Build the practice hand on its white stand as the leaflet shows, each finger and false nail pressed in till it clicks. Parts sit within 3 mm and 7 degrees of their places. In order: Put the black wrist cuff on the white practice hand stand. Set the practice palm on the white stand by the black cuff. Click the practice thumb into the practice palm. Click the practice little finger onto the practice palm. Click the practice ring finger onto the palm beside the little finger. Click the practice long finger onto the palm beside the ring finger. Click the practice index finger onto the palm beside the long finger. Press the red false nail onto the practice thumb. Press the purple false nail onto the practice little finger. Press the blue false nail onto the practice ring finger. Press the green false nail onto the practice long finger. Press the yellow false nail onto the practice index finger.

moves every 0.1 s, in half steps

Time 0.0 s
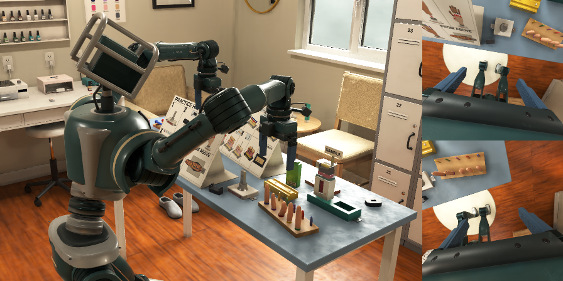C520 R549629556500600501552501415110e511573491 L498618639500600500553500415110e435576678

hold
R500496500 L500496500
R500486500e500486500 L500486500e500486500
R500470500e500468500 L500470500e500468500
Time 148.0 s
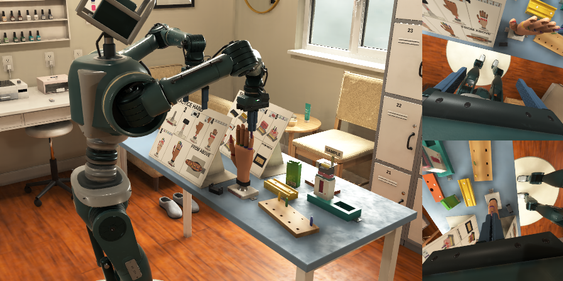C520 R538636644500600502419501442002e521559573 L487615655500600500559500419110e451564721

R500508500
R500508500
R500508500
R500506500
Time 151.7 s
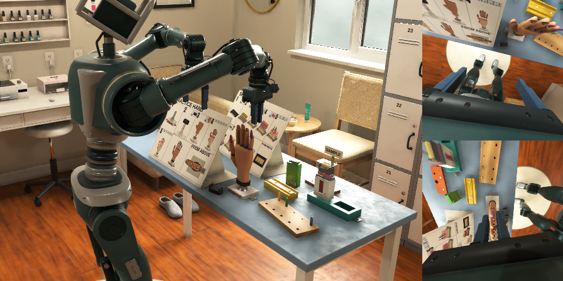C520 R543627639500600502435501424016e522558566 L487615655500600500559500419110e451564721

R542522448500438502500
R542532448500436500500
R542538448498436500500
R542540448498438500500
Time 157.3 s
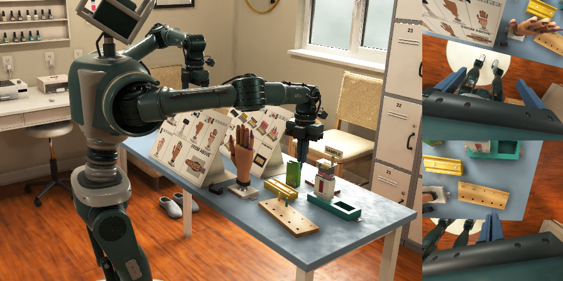C520 R574644599500600499574499433002e526576543 L487616655500600500559500419110e451564721

R447454563500566500500
R449454565500564500500
R449454565500564500500
R447454563500566502500
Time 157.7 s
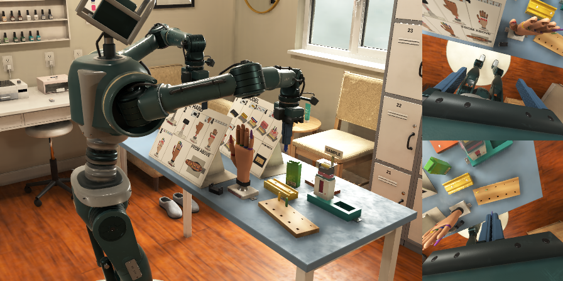C520 R563634613500600499535499406002e525569549 L487615655500600500559500419110e451564721

R447454565500566500500e492462535
R449452565500566500500e490460539
R449454565502566500500e488460541
R449454565502564500500
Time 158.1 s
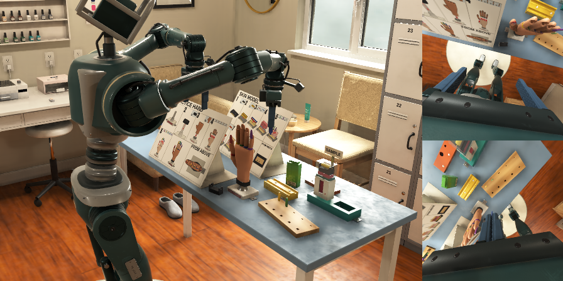C520 R551624627499600500486500401002e523561557 L487616655500600500559500419110e451564721

R449456563500564500500
R449462563500566500500
R449472565500566498500
R449486565500564498500e479472552
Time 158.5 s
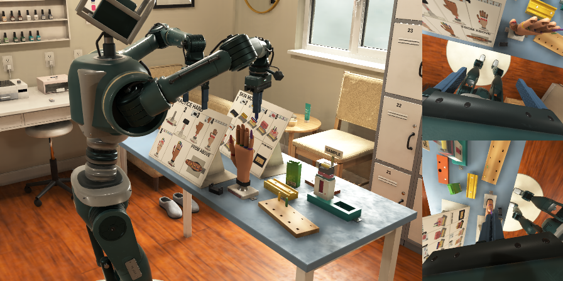C520 R540617641499600501442500419002e520554567 L487615655500600500559500419110e451564721

R452502559500562500500e479478552
R463532546502548500500
R477560530502530498500
R491562513500514500500
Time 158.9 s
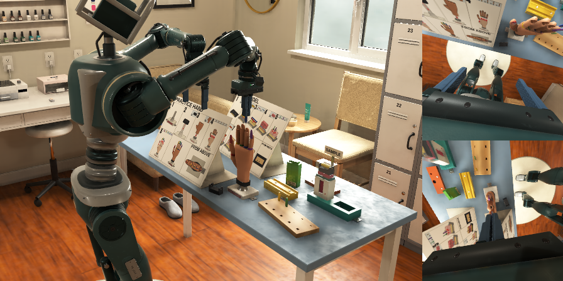C520 R533625650500600501420501440002e517553577 L487616655500600500559500419110e451564721

R498546504500506500500
R500524500
hold
hold
hold
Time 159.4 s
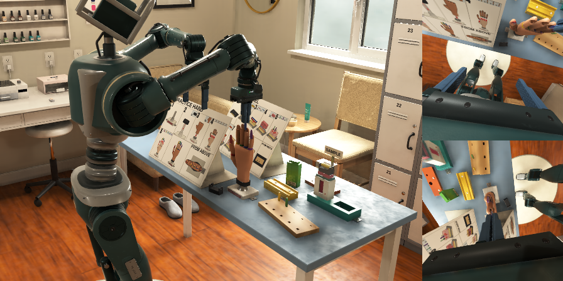C520 R533630650500600502419501441002e518556578 L487615655500600500559500419110e451564721

R504502500
R506504501
R504506500498498498500
R502506502
